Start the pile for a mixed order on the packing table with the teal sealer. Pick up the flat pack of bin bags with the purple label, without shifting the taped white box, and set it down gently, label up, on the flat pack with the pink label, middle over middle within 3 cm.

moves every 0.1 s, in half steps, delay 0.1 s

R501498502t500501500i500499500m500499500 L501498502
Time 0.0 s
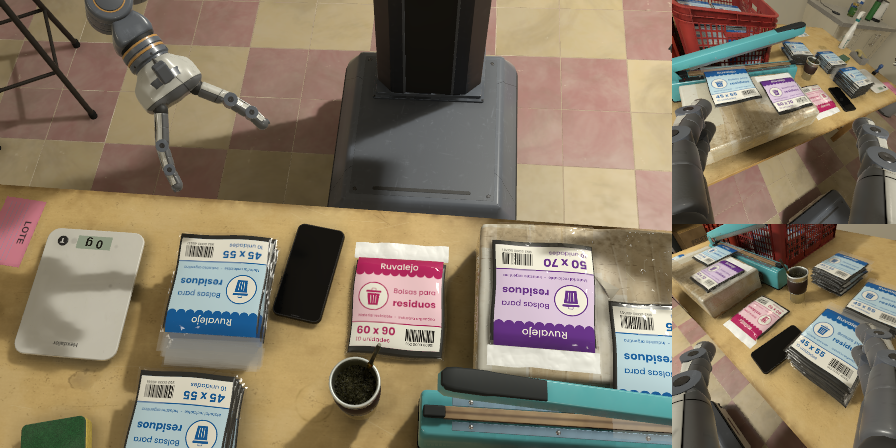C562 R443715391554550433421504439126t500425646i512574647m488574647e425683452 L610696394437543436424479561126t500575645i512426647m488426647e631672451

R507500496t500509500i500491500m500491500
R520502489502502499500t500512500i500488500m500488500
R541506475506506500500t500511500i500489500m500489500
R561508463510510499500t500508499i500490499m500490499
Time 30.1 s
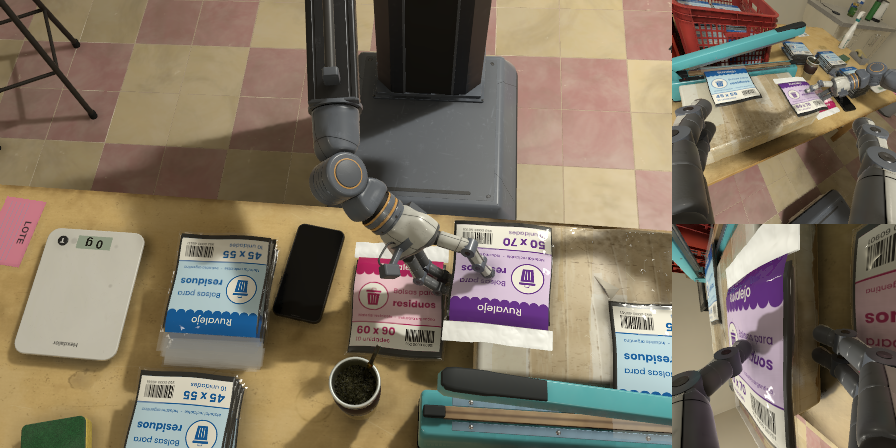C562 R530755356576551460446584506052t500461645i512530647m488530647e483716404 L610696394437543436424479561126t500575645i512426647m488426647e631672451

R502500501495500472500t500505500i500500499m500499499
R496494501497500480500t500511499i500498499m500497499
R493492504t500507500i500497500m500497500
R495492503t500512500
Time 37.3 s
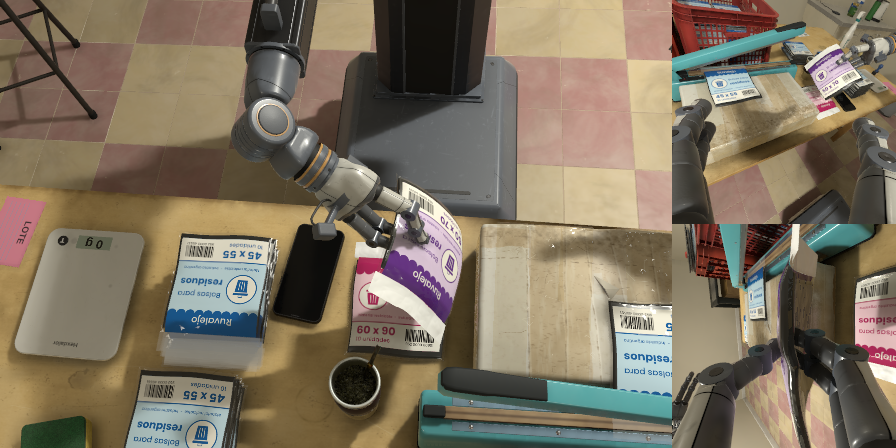C562 R510721357575554462443582505000t500492644i512508646m488508646e467686404 L610696394437543436424479561126t500575645i512426647m488426647e631672451

hold
hold
hold
hold
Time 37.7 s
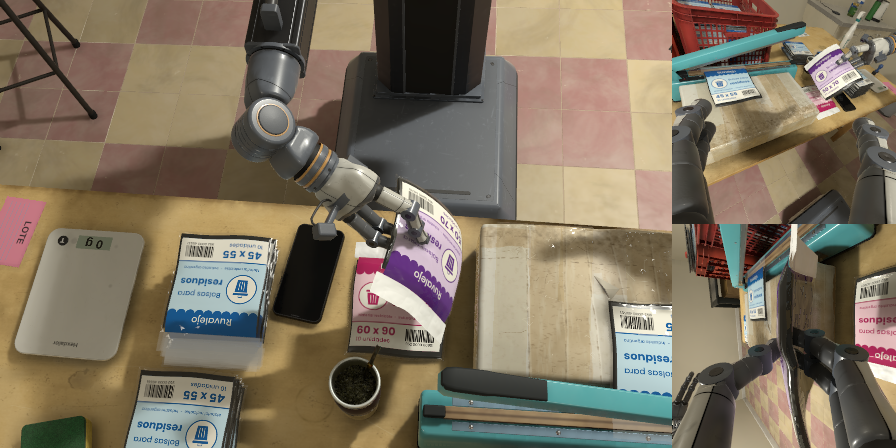C562 R510721357575554462443582505000t500492644i512508646m488508646e467686404 L610696394437543436424479561126t500575645i512426647m488426647e631672451

hold
hold
hold
hold
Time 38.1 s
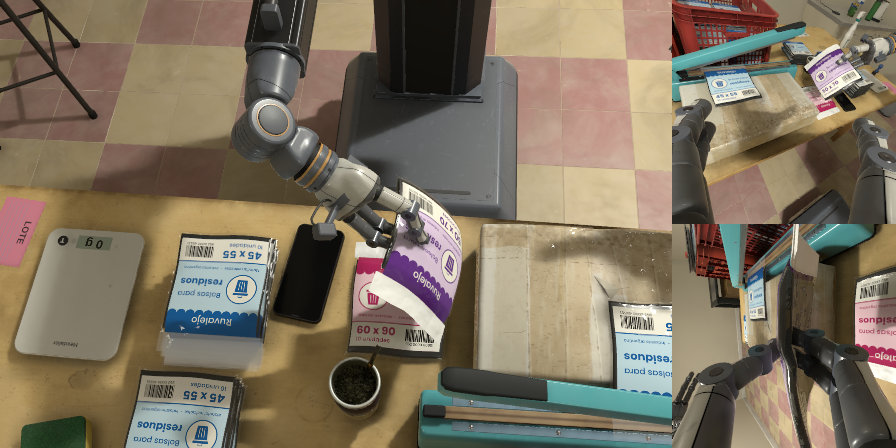C562 R510721357575554462443582505000t500492644i512508646m488508646e467686404 L610696394437543436424479561126t500575645i512426647m488426647e631672451

hold
hold
hold
hold
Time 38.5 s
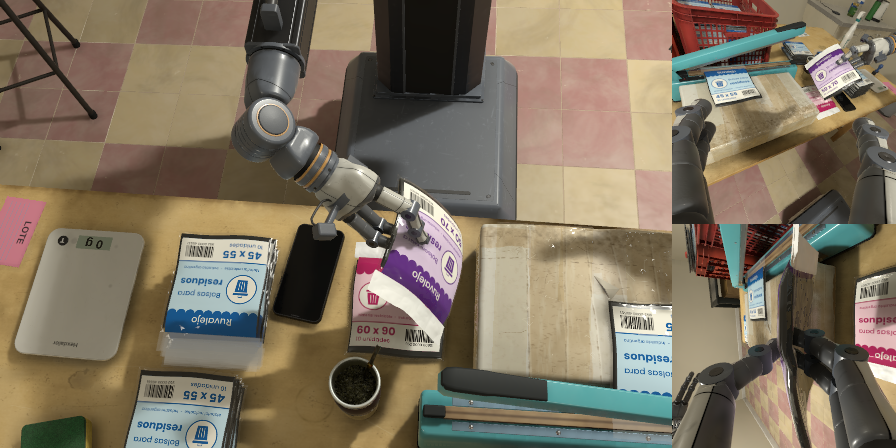C562 R510721357575554462443582505000t500492644i512508646m488508646e467686404 L610696394437543436424479561126t500575645i512426647m488426647e631672451

hold
hold
hold
hold
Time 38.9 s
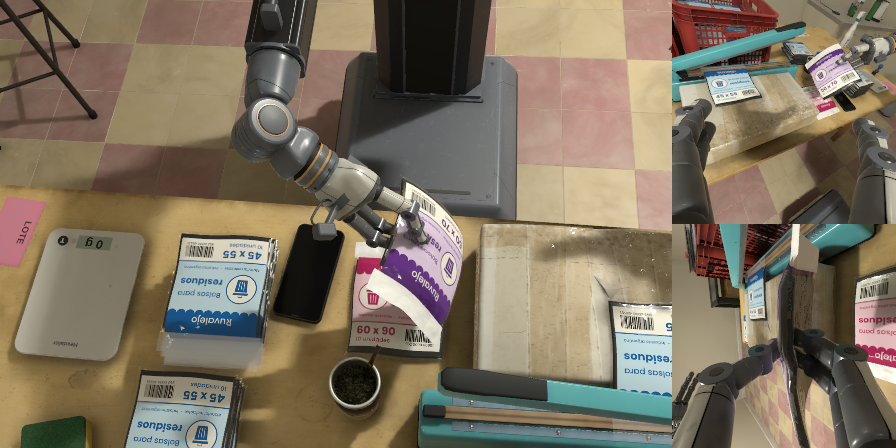C562 R510721357575554462443582505000t500493644i512507646m488509646e467686404 L610696394437543436424479561126t500575645i512426647m488426647e631672451

hold
hold
hold
hold
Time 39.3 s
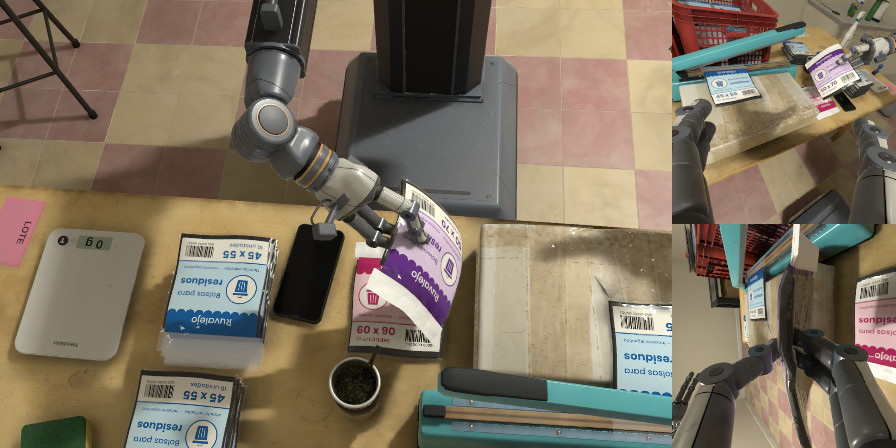C562 R510721357575554462443582505000t500493644i512507646m488509646e467686404 L610696394437543436424479561126t500575645i512426647m488426647e631672451

R499498502
R498512501
R498528499
R493548498499500502500
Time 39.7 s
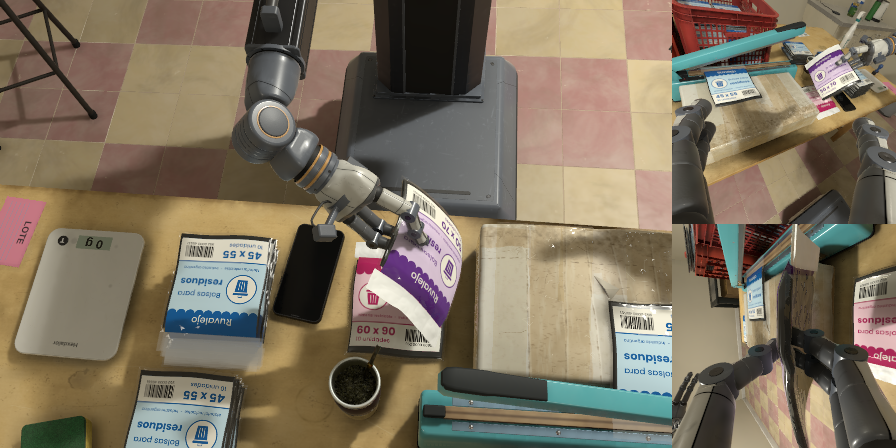C562 R510724356575554462443582505000t500493644i512507646m488509646e467689404 L610696394437543436424479561126t500575645i512426647m488426647e631672451

R489562499500500506500
R484564500499498513500
R482556501500496516500
R480548501501496520500
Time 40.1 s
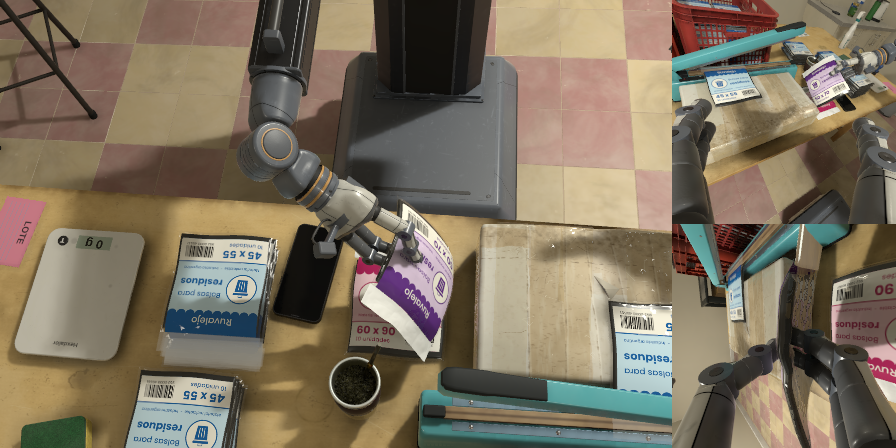C562 R507737356571559463437578504000t500493644i512507646m488509646e466697403 L610696394437543436424479561126t500575645i512426647m488426647e631672451

R478548502502494524500
R476546502501494527500
R474546503501494529500
R474546505501496527500
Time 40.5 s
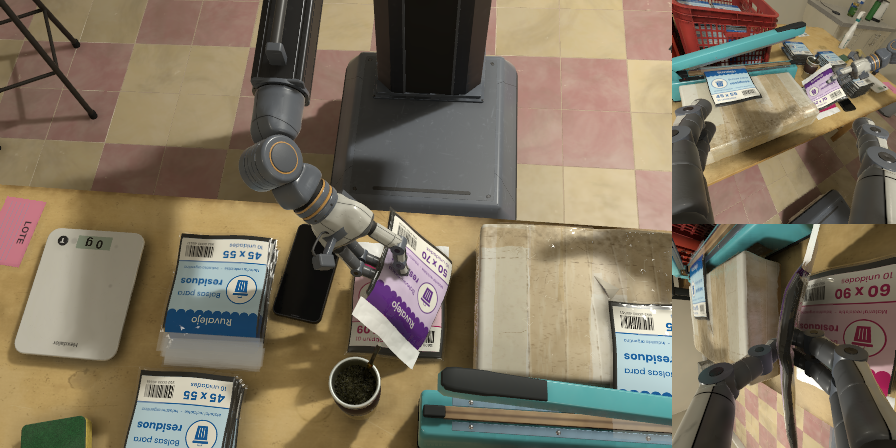C562 R502747356561572466424565502000t500493644i512507646m488509646e467699401 L610696394437543436424479561126t500575645i512426647m488426647e631672451

R474546505501496527500
R474546505500494525500
R474544503502494522500
R478540504500496516500
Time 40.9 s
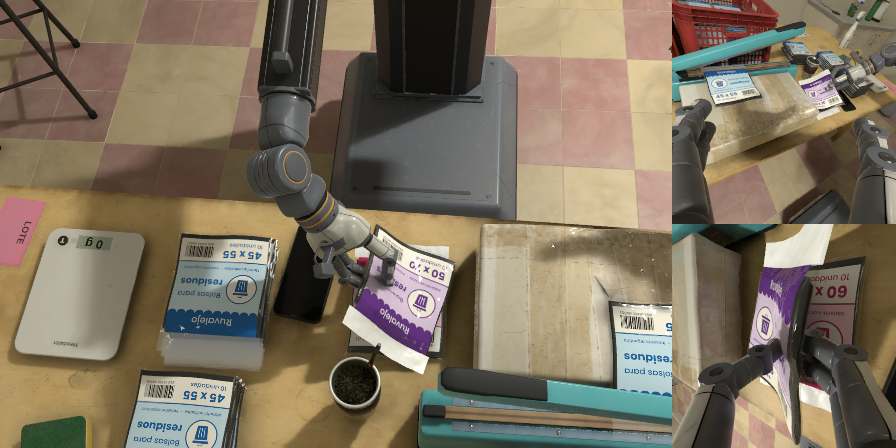C562 R497757356549581469414552499000t500493644i512508646m488509646e469703400 L610696394437543436424479561126t500575645i512426647m488426647e631672451

R483530505501498510500
R490516503500500506500
hold
hold
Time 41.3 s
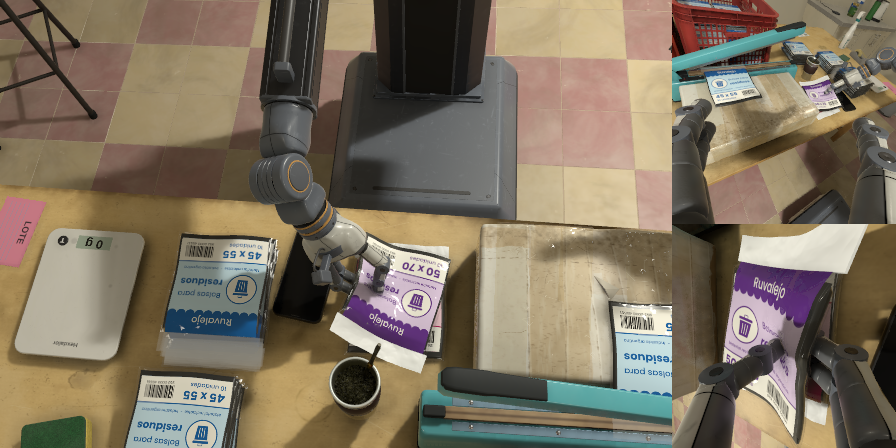C562 R494762357545584469412547499000t500493644i512508646m488509646e469706400 L610696394437543436424479561126t500575645i512426647m488426647e631672451

hold
R499498502
hold
hold
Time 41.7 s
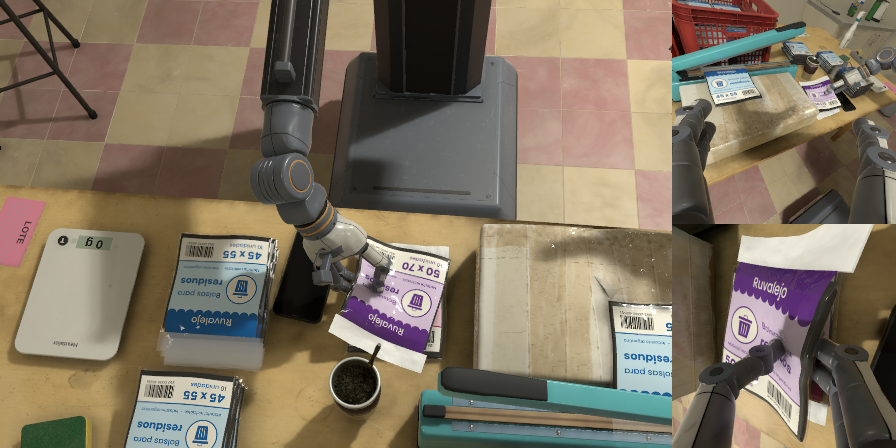C562 R494762357545584469412547499000t500494644i512508646m488509646e469706400 L610696394437543436424479561126t500575645i512426647m488426647e631672451

hold
hold
hold
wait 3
R492498502500500516500t500503499i500496498m500495498
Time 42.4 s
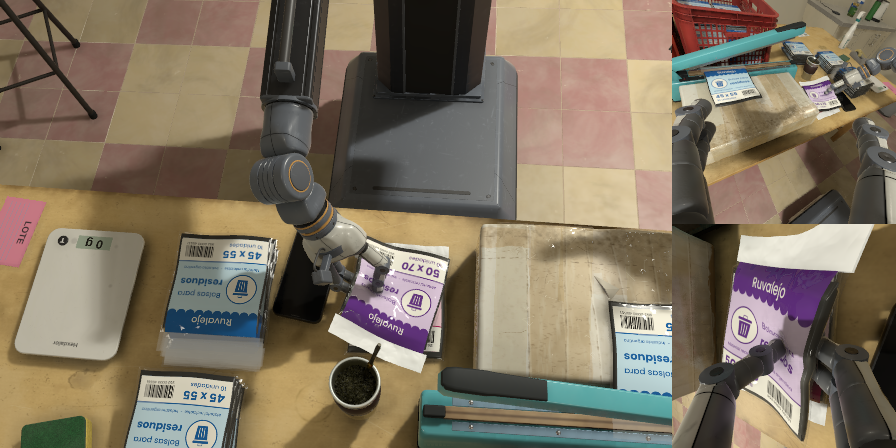C562 R494762357545584469412547499000t500494644i512508646m488509646e469706400 L610696394437543436424479561126t500575645i512426647m488426647e631672451

R486502502502500532500t500491501i500507500m500506500
R484500502501500541500t500476503i500521501m500521501
R484500500501500541500t500471502i500525500m500524500
R482498501500500539500t500473500i500525499m500524499
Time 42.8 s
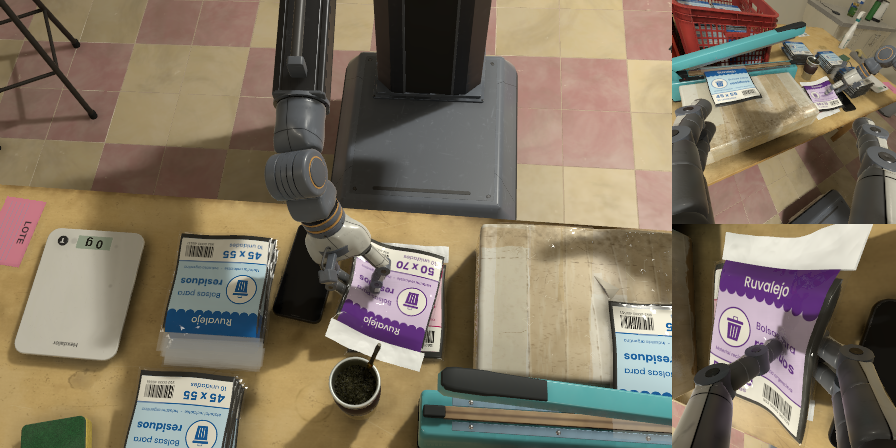C562 R491763357526592469404527499021t500481646i512520647m488519647e477702400 L610696394437543436424479561126t500575645i512426647m488426647e631672451

R482500501499500535500t500486499i500515499m500514499
R484500502498500525500i500506500
R488498501500500516500
R494490502i500499500
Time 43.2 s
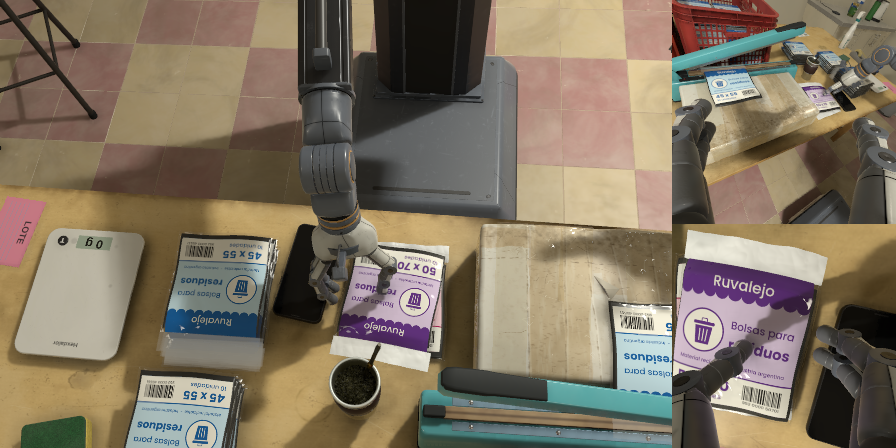C562 R487763357506595469400506499059t500462645i512538647m488537646e483701400 L610696394437543436424479561126t500575645i512426647m488426647e631672451

R499480502
R498464507
R497448511
R496428524
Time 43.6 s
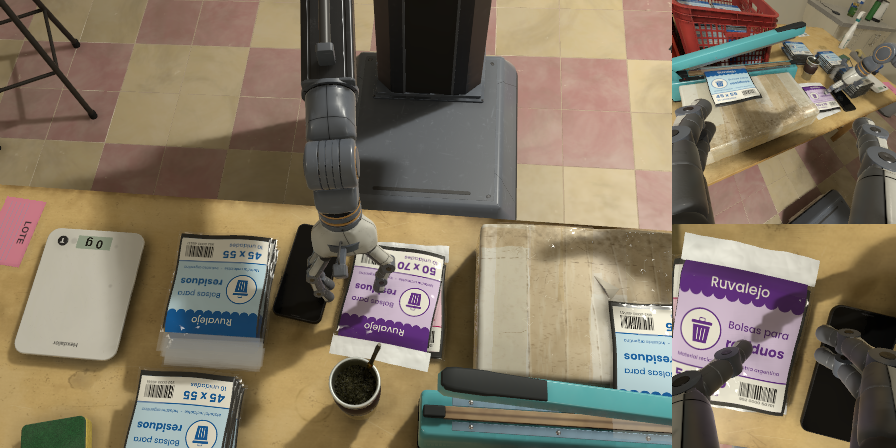C562 R487759357504595470400504499058t500461645i512537646m488537646e483696401 L610696394437543436424479561126t500575645i512426647m488426647e631672451

R496416538
R494412557
R492416570499500502500
R490422581499500504500
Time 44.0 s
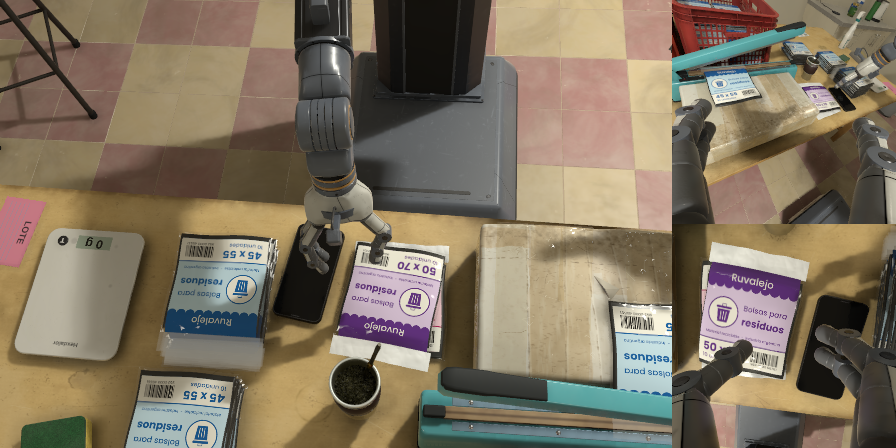C562 R486742366504595469400504499058t500461645i512537646m488537646e483682412 L610696394437543436424479561126t500575645i512426647m488426647e631672451

R490430586501500504500
R491442585501500504500
R491454577
R493468560501500502500
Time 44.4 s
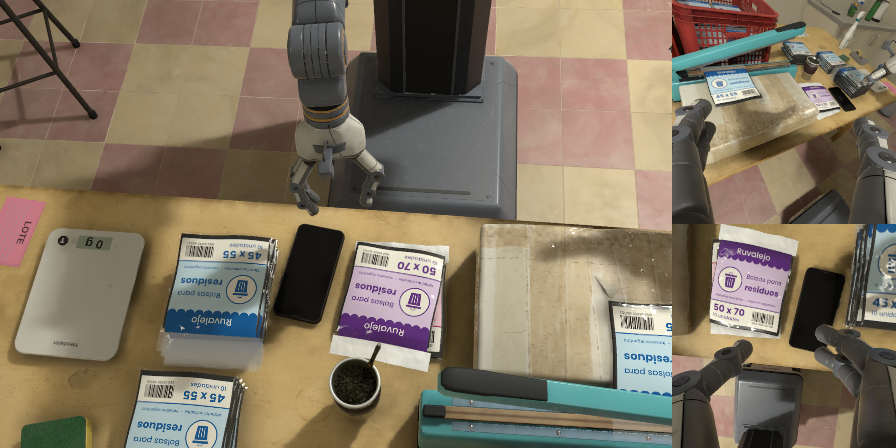C562 R484730383501595469400501499058t500461645i512537646m488537646e483672428 L610696394437543436424479561126t500575645i512426647m488426647e631672451

R494478541
R497490519
hold
hold
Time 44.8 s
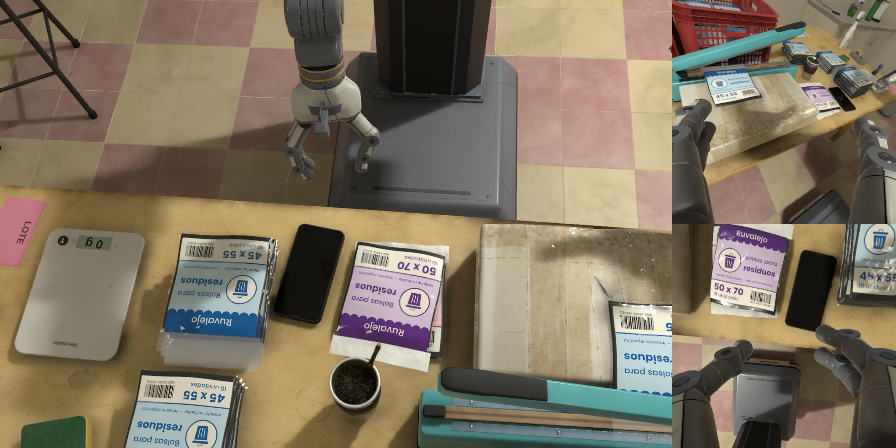C562 R483726390501595469400500499058t500461645i512537646m488537646e482670434 L610696394437543436424479561126t500575645i512426647m488426647e631672451

hold
hold
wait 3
R499496502
hold
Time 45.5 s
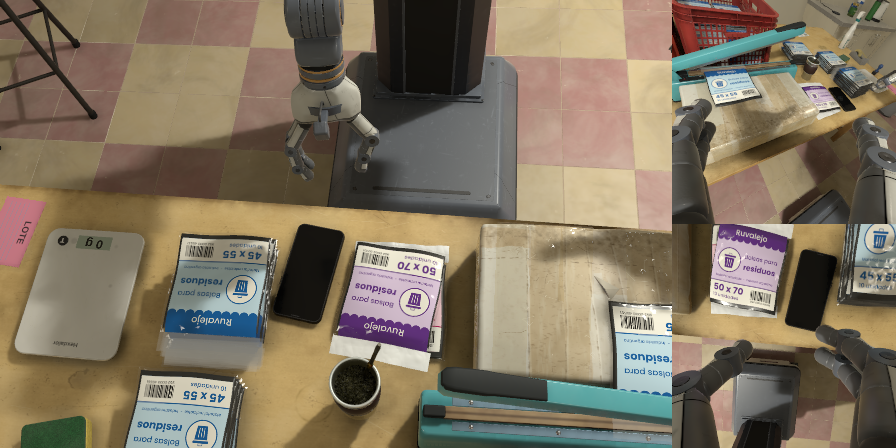C562 R483726390501595469400500499058t500461645i512537646m488537646e482670433 L610696394437543436424479561126t500575645i512426647m488426647e631672451

hold
hold
hold
hold
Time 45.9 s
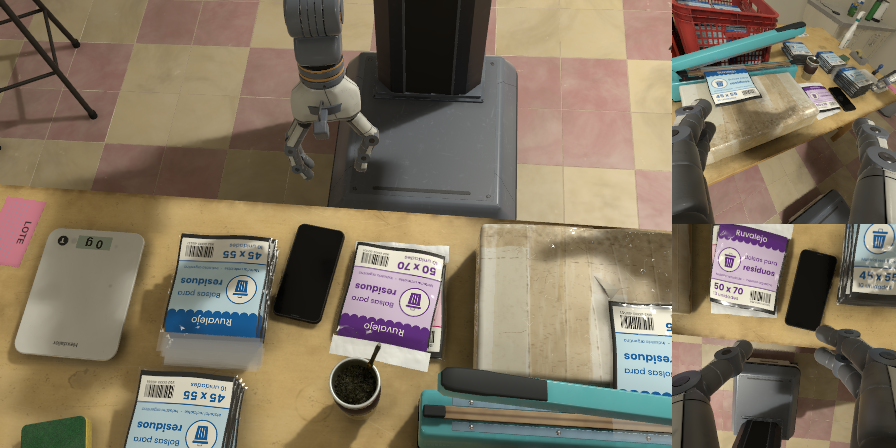C562 R483726390501595469400500499058t500461645i512537646m488537646e482670433 L610696394437543436424479561126t500575645i512426647m488426647e631672451

hold
hold
hold
hold
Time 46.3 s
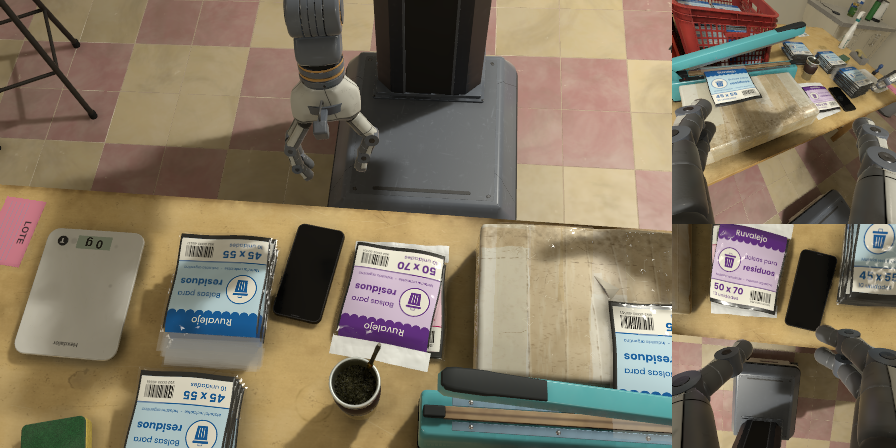C562 R483726390501595469400500499058t500461645i512537646m488537646e482670433 L610696394437543436424479561126t500575645i512426647m488426647e631672451

done
